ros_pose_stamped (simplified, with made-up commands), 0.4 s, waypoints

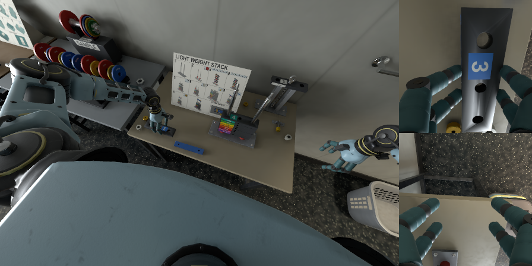R 444 -438 163, 0 0 -100, -100 -7 0, 64, tips 19 -40 131, 19 40 131, -19 40 131, -19 -41 131. L 398 359 47, -6 -1 -100, -100 1 6, 43, tips 19 49 131, 19 -10 131, -19 -10 131, -19 49 132. Base. Camera 114 23 716, 42 15 -90, 34 -94 0
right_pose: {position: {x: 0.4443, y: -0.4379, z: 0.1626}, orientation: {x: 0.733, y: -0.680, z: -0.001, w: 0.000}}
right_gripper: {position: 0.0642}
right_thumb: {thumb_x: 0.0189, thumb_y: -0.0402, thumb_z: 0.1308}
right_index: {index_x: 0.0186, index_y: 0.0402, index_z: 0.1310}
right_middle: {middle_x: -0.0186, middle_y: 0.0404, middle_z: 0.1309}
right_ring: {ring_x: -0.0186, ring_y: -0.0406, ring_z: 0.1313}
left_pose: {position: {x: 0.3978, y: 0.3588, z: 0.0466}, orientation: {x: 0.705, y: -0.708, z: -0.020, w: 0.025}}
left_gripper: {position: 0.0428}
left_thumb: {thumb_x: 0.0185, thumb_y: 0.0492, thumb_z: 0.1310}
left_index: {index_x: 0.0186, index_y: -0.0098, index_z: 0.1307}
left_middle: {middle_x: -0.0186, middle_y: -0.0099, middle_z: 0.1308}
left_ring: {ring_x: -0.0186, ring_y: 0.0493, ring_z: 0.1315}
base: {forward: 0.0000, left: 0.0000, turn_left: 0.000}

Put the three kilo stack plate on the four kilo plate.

right_pose: {position: {x: 0.4435, y: -0.4385, z: 0.1625}, orientation: {x: 0.733, y: -0.680, z: -0.001, w: -0.001}}
right_thumb: {thumb_x: 0.0189, thumb_y: -0.0400, thumb_z: 0.1308}
right_index: {index_x: 0.0186, index_y: 0.0412, index_z: 0.1309}
right_middle: {middle_x: -0.0186, middle_y: 0.0414, middle_z: 0.1309}
right_ring: {ring_x: -0.0186, ring_y: -0.0403, ring_z: 0.1313}
left_pose: {position: {x: 0.4104, y: 0.3191, z: 0.1551}, orientation: {x: 0.849, y: -0.527, z: -0.017, w: 0.030}}
left_gripper: {position: 0.0279}
left_thumb: {thumb_x: 0.0185, thumb_y: 0.0121, thumb_z: 0.1261}
left_index: {index_x: 0.0186, index_y: 0.0304, index_z: 0.0980}
left_middle: {middle_x: -0.0186, middle_y: 0.0304, middle_z: 0.0973}
left_ring: {ring_x: -0.0186, ring_y: -0.0050, ring_z: 0.1179}
